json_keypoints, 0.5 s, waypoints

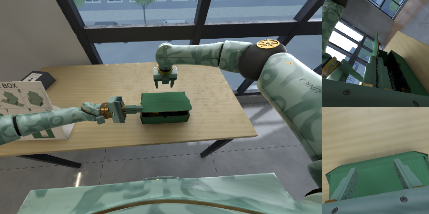R 592 -50 914, 20 -1 -98, 1 -100 1, 70. L 411 67 960, 0 -100 0, -34 0 -94, 2. Base. Camera 137 -4 1365, 57 -3 -82, -6 -100 0
{"right": {"points": [567.7, -49.1, 1031.2, 591.6, -5.1, 913.2, 592.5, -95.2, 914.2]}, "left": {"points": [410.9, 187.1, 960.0, 407.4, 67.1, 949.7, 414.8, 67.1, 970.2]}, "base": [0.0, 0.0, 0.000]}

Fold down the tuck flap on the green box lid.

{"right": {"points": [569.5, -0.5, 1010.7, 594.1, 43.9, 893.0, 595.1, -46.3, 893.7]}, "left": {"points": [411.9, 186.8, 960.9, 408.6, 66.8, 950.7, 415.3, 66.7, 969.6]}, "base": [0.0, -0.2, 0.001]}
